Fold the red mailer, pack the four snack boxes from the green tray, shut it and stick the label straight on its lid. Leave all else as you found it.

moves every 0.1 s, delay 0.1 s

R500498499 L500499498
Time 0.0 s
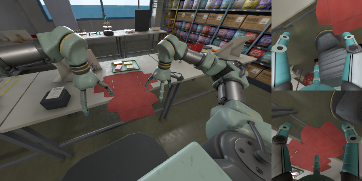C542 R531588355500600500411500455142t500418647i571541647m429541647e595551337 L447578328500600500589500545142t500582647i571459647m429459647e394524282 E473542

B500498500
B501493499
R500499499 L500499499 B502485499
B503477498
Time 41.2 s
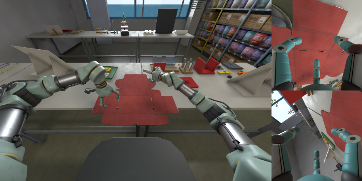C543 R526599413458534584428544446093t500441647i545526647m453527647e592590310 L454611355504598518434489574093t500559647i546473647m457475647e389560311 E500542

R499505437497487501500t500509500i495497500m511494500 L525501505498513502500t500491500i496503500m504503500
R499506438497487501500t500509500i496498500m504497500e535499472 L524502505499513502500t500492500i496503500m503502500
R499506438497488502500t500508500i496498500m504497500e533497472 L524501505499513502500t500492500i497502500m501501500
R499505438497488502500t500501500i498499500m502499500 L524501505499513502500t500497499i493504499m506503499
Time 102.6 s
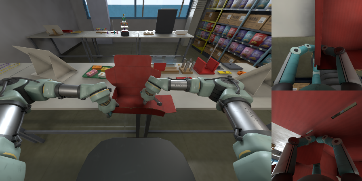C543 R515621366492591541403503475012t500486643i507505642m483510647e586560322 L459621338500597526588487546007t500513644i510495643m492493643e390555312 E500542

R501499499494502495500t500489504i517508506 Lt501490495
R500497499494502496500i516508506
R500494498494501496500t500506500i507503505m504498500 Lt501492496i495504498m498505500
R502482496t500510499i501501503m505498500 Lt501491496i494505497m500507499
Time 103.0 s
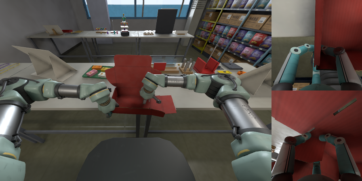C543 R515620366498593536403507477027t500472649i515508645m482510647e582557324 L458621338500597526588487547007t500512644i510494643m492493643e390554312 E500542

R503468494t500510498i496499501m505498500 Lt501491495
R503453492t500509499i493497499m505497500 Lt501491495
R502448490t500507499i493497499m505497500 Lt501492496i497504498m499505499
R495457491500495499500t500501499i494497499m505497499 Lt501494497i499503499m497503500
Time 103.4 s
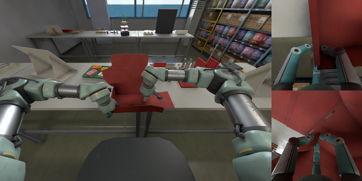C543 R515610364500595533403508477015t500484647i515508647m487508647e582550324 L458621338500597526588487546007t500513644i509494643m491494644e390554312 E500542

R488471492500489499500i495497499m505497499
R480485494500483500500t500498500i495497500m505497500 Lt501493497i499503499
R477491495501480500500i496497500 Lt501492497i498504499m502502499
R476495496501479500500i496497500m503498500
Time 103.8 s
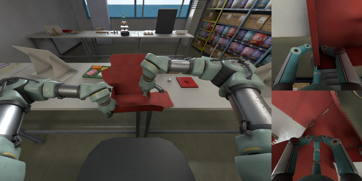C543 R512598361497594533406509466005t500485646i508505647m493504647e581542324 L458621338500597526588487547009t500512644i510494644m487496644e390554312 E500542

R475495496501479500500t500503499i496498498m504498498 Li498505499m504501499
R475495496501479500500t500508497i491496494m509495494e489498503
R475495495501478500500t500505500i496499499m503500499
R476495496502478500500t500503501i497500500 Lt501492496i496507498m505501498
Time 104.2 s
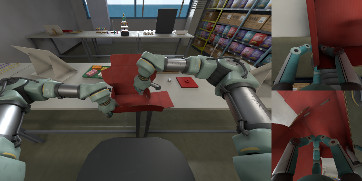C543 R502597360489594532418509443000t500488646i506502646m494502647e577541325 L458620338500597526588487547008t500512645i510493644m488496645e390554312 E500542

R476495496502479500500t500503501 Lt501491495i495508496m506502497
R475495496501479500500t500505500m503499499 Lt501490494i494509495m508503496
R474495496501479500500 Lt501492496i496507497m505502498
R470496500501482501500t500504497i492496496m508496496 Lt500493496i499506498m503500499
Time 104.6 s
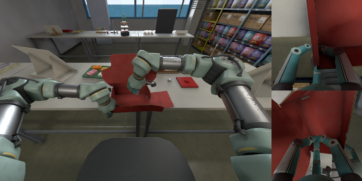C543 R493595359481594529437511423000t500491647i507504648m493503648e573540326 L458620338500597526588487547007t500511645i510493644m489496644e390554312 E500542

R464498504501487501500t500504497
R457500510 Lt500492496i497507497m505501498
R451501515500497500500 Lt500493497i498507498m503500499
R447501517i493496496m507497496
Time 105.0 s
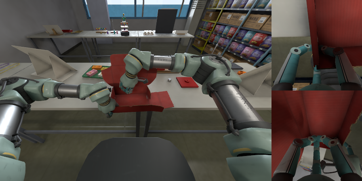C543 R480594360475593526452511413000t500491647i506503648m494503648e562541328 L458620338500597526588487547008t500511644i510493644m489495645e390554312 E500542

R449501516m506497496 Lt500492496i497507498m505501498
R465500510i494496496 Lt500491495i495508497m506502497
Lt500490494i494509495m508503496
hold
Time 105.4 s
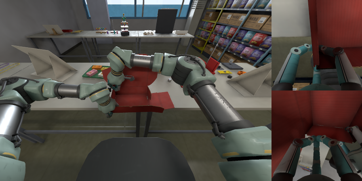C543 R462595366475594525453511412000t500491647i506503648m494503647e543542328 L459620338500597526588487547008t500511645i510493644m489495644e390554312 E500542

L502499499
Lt500494497i498507498m502499499
hold
Rm505497497
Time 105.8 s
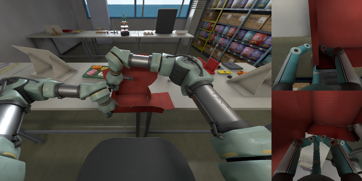C543 R461595366475593525453511413000t500491647i506503647m494503647e543542328 L459620338500597526588487547008t500511644i511493644m489494644e390554312 E500542

R502499500i495497497 Lm503500499
R503498500
hold
hold
hold
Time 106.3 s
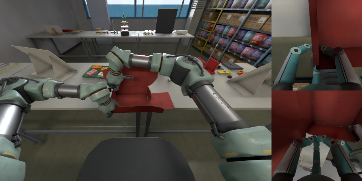C543 R462595367475593525453511413000t500491647i506503647m494503647e543542328 L459620338500597526588487547008t500511645i511493644m490494644e390554312 E500542

R496502500500498500500 Lt500493496i497507497m504501498
R492506501500496500500 Li496507497
R490509501500495500500 Lm505502498
R492509501501495500500 Lt500492496i496508497
R496509500
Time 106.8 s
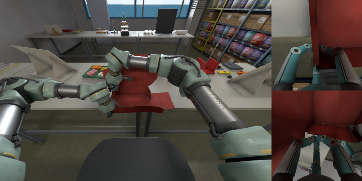C543 R460597367474594524456511411000t500491647i506503647m494503647e541543328 L459620338500597526588487547008t500511644i511493644m490494644e390554312 E500542

R499509500 Lt500494496i498506498m502500499
R501510499
R502511499
R503513499i496497497m505497497
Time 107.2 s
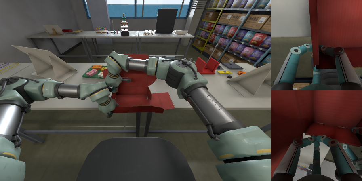C543 R458601368474593524458512410000t500491647i506503647m494503647e539546328 L459620338500597526588487547008t500511644i511493644m490494644e390554312 E500542

R503517500m505497497
R503521500499500500500 Lt500493496i496507497m503502498
R503525500t500506497i496496498m509496495 Lt500492496i494508496m505503498
R503525500t500510495i491493495m515492491 Lt500491495i493509495m506504497
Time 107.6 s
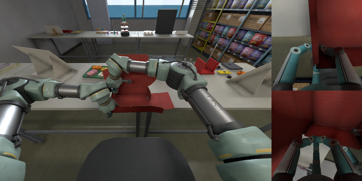C542 R459603369473593525458513410000t500492646i503502644m492503648e540547329 L458620339500596526588487547008t500511644i511493645m491494644e390555313 E500542

Rt500512495i488491494m519491489 Li492509495
R500518499t500507498i494493498m514494493 Lt501490495m504503497
R499513499t500505499i496494500m513495494
R498507500t500507497i496495499
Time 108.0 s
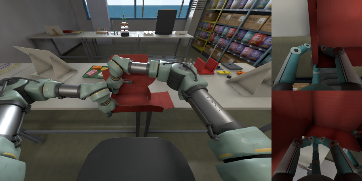C542 R459603369472592526458513410000t500492646i500502643m490501648e541548330 L458621339500596526587487547007t500511644i511494645m492495644e390555313 E500542

R497502500t500506497i497495499
R497497500t500507497
R497494500m515497494
R498497499i496495498 L501499499500500500500
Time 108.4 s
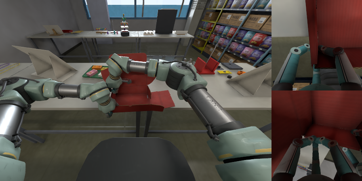C543 R458603368473593524458511410000t500491647i500502644m490501649e540547329 L458620339500597526588487547007t500511644i511493645m491494643e390554312 E500542

R499503498t500508496i494495497m514496493
R501509498t500509496i493494496m515495492
R502514498t500510495i492494495m516495491
R503520498i491493494m517494490
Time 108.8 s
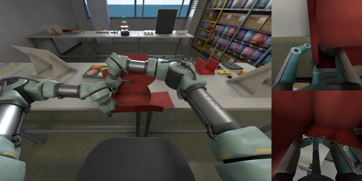C543 R458602368473593525458512410000t500491647i502502645m491501649e539547328 L459620338500597526587487547007t500511644i511493645m491494643e390554312 E500542

R503524498t500511495i490493494m518494489
R503525498t500511494i490491493m520493488 Lt501491495m504503498
R501523497t500509496i493491496m519494490
R500518497t500505498i498493499m515497493
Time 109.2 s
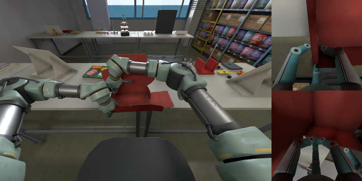C542 R458603369472592527458513410000t500493645i498504643m490500649e540548329 L458620339500596526587487547007t500511644i511493645m491494643e390555313 E500542

R498511497
R497505499
R497500499 Lt501493496i494507496m502502499
R498499498 Lt500498499i498503499m501501500
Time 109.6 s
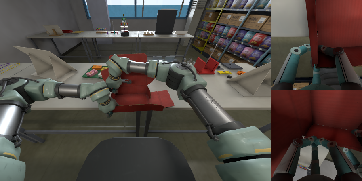C542 R458603369473593525458512410000t500492646i497503643m489499649e540548329 L458620339500597526587487547007t500511644i511493645m491494644e390555313 E500542

R499499498 Lt500501500i501500500m499500500
Lt500502500i502499500m498499500
Lt500503500i503499500m497498500
Lt500504500i504498500m496498500
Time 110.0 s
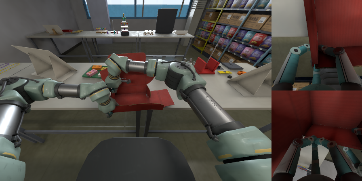C543 R458603368473593524458511410000t500492647i497503644m489499649e539547328 L459620338500597526587487547010t500513645i512492645m490494644e390554312 E500542

Lt500510501i508496501m492495501
L501498499t500511502m492495502
Li505497501m493496502
Lt500503501i503499501
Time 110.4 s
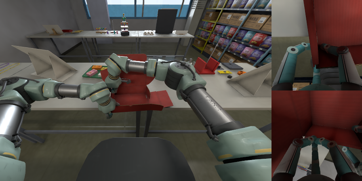C543 R458603368473593524458511410000t500492647i498503644m489499649e539547328 L459620338500597526587487547027t500523646i518489646m483490645e390554312 E500542

Lm498499501
Lt500499500
hold
L500498499
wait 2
L501498499
hold
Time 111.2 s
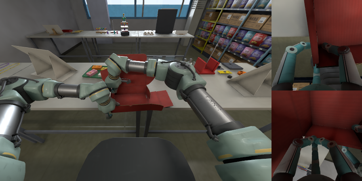C543 R458603368473593524458511410000t500492647i498503644m489499649e539547328 L459620338500597526587487547033t500525646i521488646m479488646e390554312 E500542

hold
L501498500
hold
hold
L501498499
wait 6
R501495499 L501491497
R502489499 L501483495
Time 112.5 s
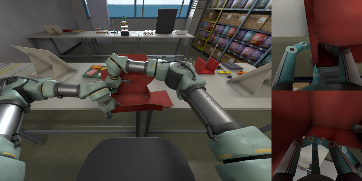C543 R458603368473593524458511410000t500492647i498503644m489499649e539547328 L459620338500597526587487547033t500525646i521488646m479488646e390554312 E500542

R503483499i498495498 L501477493
R506483498t500507497i497494497m516498492 L501474493t500504500i504497500m496498500
R517486496501499500500t500508496i495493496m517497491 L502462493t500511500i510494500m490494500
R529490493501497500500t500509496i494492495m518496490 L502451494501499500500m491495500
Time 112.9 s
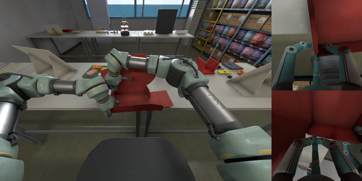C543 R459597368473593523458511410000t500492647i499504645m490499649e540544328 L459612336501597525587487547038t500527647i523487646m477487646e390550311 E500542

R539493491501496500500t500510495i493492494m519496489 L505454499500491498500
R542491491501496500500t500510495i492491494m520495489 L507469503499482497500
R542492492500495500500t500508496i495492496m517497491 L510485508498473495500
R541493493500493499500t500503498i502496499m510500495 L511493512499469494500
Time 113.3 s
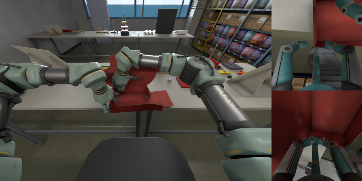C543 R472595365472593523463512408000t500493646i498504645m490499649e553542329 L460598336500597525580485559055t500536646i531482647m469482647e390541311 E500542

R542495495500488499500t500502498i502496499 L511496513499466493500
R542497496500483498500 L512497513499466493500
R543499498500480498500 L512497513499466493500
R542499498500479498500i501496500m509499496 L512497513499466493500
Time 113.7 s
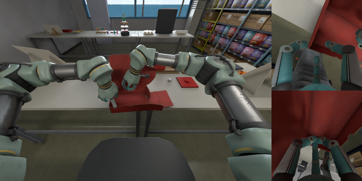C543 R487594363470594519478512403000t500492646i500504644m490500648e568541327 L464597341498597523547480586055t500536646i531482647m469482647e396543315 E500542

R542499498500480498500t500503499 L511497513499466493500
R542499498500480498500 L511497513499466493500
R542500498501480498500i501496499 L511497513499467493500
R542500499501479498500 L511497513499467493500
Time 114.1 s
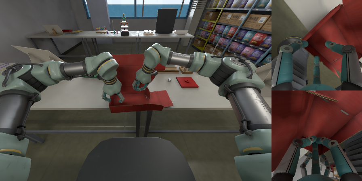C543 R502594363469594511504513401000t500492646i501504645m490500648e581541323 L468596346497598520505480598055t500536646i531482647m469482647e401546318 E500542

R541500499501479498500m508499496 L511497513499466493500
R540499499501481499500i501496499 L511498514499467493500
R537499501503486504500 L512506516498473494500
R533499503504490508500 L513515518497481496500
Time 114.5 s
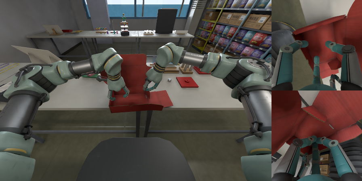C543 R516594363468595504528514405000t500492646i501504644m490500648e591541319 L472596352498598518463483591055t500536646i531482647m469482647e406549321 E500542

R531500505505493512500i501496500 L514526521496490498500
R529499506505494513500 L515532522495496499500
R529499506505495514500 L512534519495500499500
R529499506506495513500 L508532514496500499500
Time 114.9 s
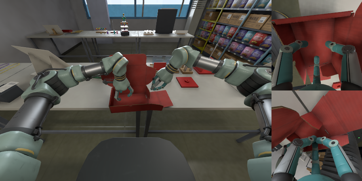C543 R527594365454589506534524409000t500492646i501504644m490500648e603546313 L477606359499599511451489587055t500536646i531482647m469482647e413555324 E500542

R529500506506495513500i501496499 L503529509496500499500
R528499506506495513500 L500526506496500500500
R528499506505495514500 L499521503496500500500
R527500507505495513500 L499516501497500500500
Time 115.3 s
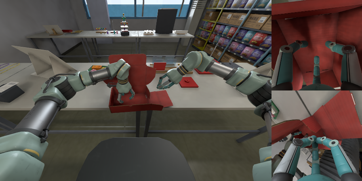C543 R537594368440579509535536414000t500492646i501504644m490500648e612553305 L478617363499600506451495587055t500536646i531482647m469482647e417562325 E500542

R517506512504496510500i501496500 L499512500498500499500
R505512518502498506500 L499511500498500499500
R493517524501499503500 L499511499497500499500
R487521526 L499514500
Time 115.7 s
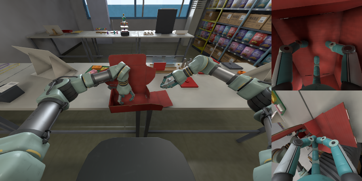C543 R543597373430571509534544417000t500492646i502504644m490500648e614558303 L478621364500600502451498587055t500536646i531482646m469482646e418565325 E500542

R484525519 L498514500
R483527509 L498514499499501501500i500499502
R483528501
R482527498 Lt500495499i494503500m506504499
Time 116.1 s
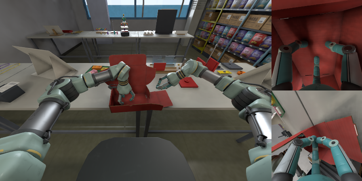C542 R538606379430571509534544417000t500492646i502504644m490500648e607563310 L478621364500600500451500587055t500535646i531482645m469482646e419565326 E500542

R479520489502503496500 L499514499500500500500t500491498i488507497m512507497
R475511480503506492500 Lt500488497i485509496m516509496
R470503474504509489500 Lm511507497
R468499475505510489500 L500512495t500496500i496503500m502501500
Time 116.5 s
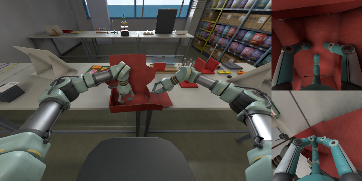C543 R530613375435575514533544416000t500492646i502504644m490500648e607567309 L478621365499600502451498587034t500529644i521488643m481489643e420565325 E500542

R464496481504512488500t500502498 Lt500500501i504498502m495497502
R462496488503514488500 Lt500502502i507496503m492496503
R460496497501516488500m507499497 Lt500503502i508495503m491495503
R461498505500517489500t500503499 Lt500503502i509494503m491495503
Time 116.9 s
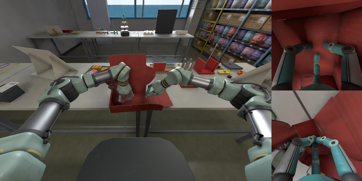C542 R518613369450582526527544414000t500491646i502504644m490500648e605561311 L478621365499600503451497587033t500530644i519490642m481489643e419565325 E500542

R465500511498516490500 Lt500503502i509494503m492495503
R471501515498513492500i501496499 Lt500503502m492495503
R480501515498508495500 Li508495503m492495503
R489501512 Lt500504502
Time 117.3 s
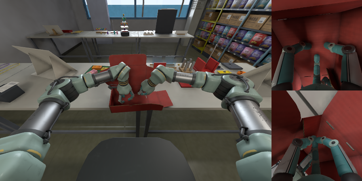C542 R506613373465588533515540409000t500491646i502504644m490500648e590557321 L478621365500600503451498587038t500531644i522488643m478488643e419565325 E500542

R496500507
R499500503 Li507495503m493495503
hold
hold
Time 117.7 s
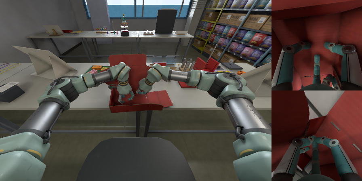C542 R504613376467588533514539409000t500491646i502504644m490500648e585556323 L478621365500600502451498587041t500532644i524487643m476487643e419565326 E500542

hold
hold
Rt500502499m506500497 Li506496503
R499500501
Lt500503502
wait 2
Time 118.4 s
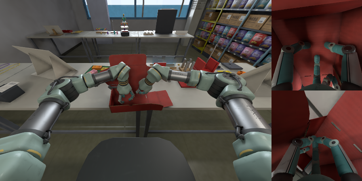C542 R504614376467588533514539409000t500492646i502504644m490500647e585556323 L478621365500600502451498587043t500532644i525487643m475487644e419565326 E500542

R515493489501494503500
R530486479501489506500
R541476474501486509500
R540469476499485511500m507499497
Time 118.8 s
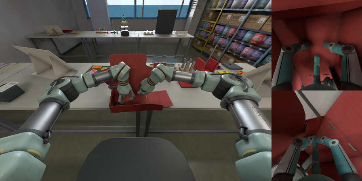C543 R509612373462587532518541410000t500491646i502504644m490500647e593556320 L479621365500600502451498587044t500532645i525486644m475486644e420565325 E500542

R537463480498485512500
R535463481497486513500
R532474472496487512500
R530489462496489511500e536506465
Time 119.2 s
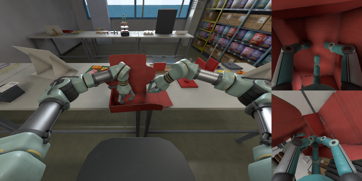C542 R522599365445581522528543414000t500491646i503504644m490500647e609555309 L478621365500600502451498587044t500532645i525487644m475486644e419565326 E500542

R529500454495489510500 Le503511499
R528503452496490510500
R527505452495490510500
R523508454496491509500
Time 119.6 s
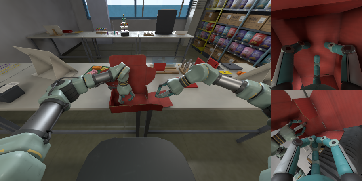C542 R533598349432573510534543416000t500491646i503504644m490500647e623559295 L478622365500600502451498587044t500532645i525487644m475486644e419566326 E500542

R514521462497494506500
R503535472
R494543485
R491541497
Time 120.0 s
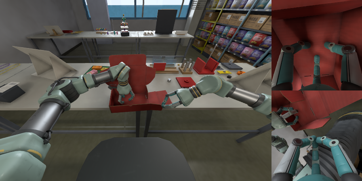C542 R539604335426567502537543418000t500491646i503504644m490500647e630563283 L478621365500600502451498587044t500532645i525487644m475486644e419566326 E500542

R493524513499499499500e490508515
R497505527498499498500
R497493536498498497500
R494493538497496496500
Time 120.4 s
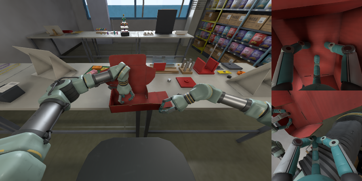C542 R537614338426568500538542417000t500491646i503504644m490500647e627567287 L478621365500600502451498587044t500532645i525487644m475486644e419566326 E500542

R488497537497494494500
R481500535496493491500
R474501530496491488500
R468500524495490485500
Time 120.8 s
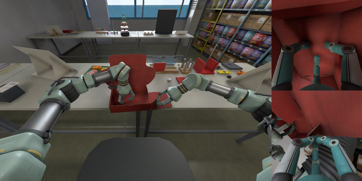C542 R534613351431572493546535419000t500491646i503504644m490500647e617565300 L478621365500600502451498587044t500532645i525487644m475486644e419566326 E500542

R463498517496488484500
R460496509497487483500
R459496501499486483500
R460497493501486484500
